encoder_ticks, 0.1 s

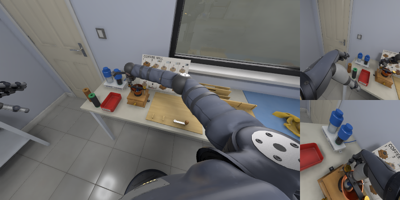R joints 74 17 -80 55 46 -61 54, 746 -138 158, 0 0 -100, 99 -15 0, 5, tips 6 34 124, 21 63 126, 6 45 69, -10 41 63, -21 39 57. L joints 21 55 9 115 79 -62 39, 542 296 401, 28 -70 -65, -95 -12 -28, 96, tips 15 12 123, 21 -106 124, 4 -106 125, -13 -107 122, -28 -104 102. Torso joints 783. Base. Head -24 49. Camera 122 -31 672, 60 -27 -75, -41 -91 0
2895,2246,1139,2670,2566,1353,2659,5,6,34,124,21,63,126,6,45,69,-10,41,63,-21,39,57,2285,2669,2145,3352,2945,1345,2490,96,15,12,123,21,-106,124,4,-106,125,-13,-107,122,-28,-104,102,783,0,0,2048,1776,2604

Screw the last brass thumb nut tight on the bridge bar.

2896,2247,1139,2673,2566,1350,2662,0,18,44,121,17,52,122,6,45,68,-10,41,62,-21,39,57,2282,2669,2148,3352,2947,1345,2489,96,15,12,123,21,-106,124,4,-106,125,-13,-107,122,-28,-104,102,783,0,0,2048,1776,2604
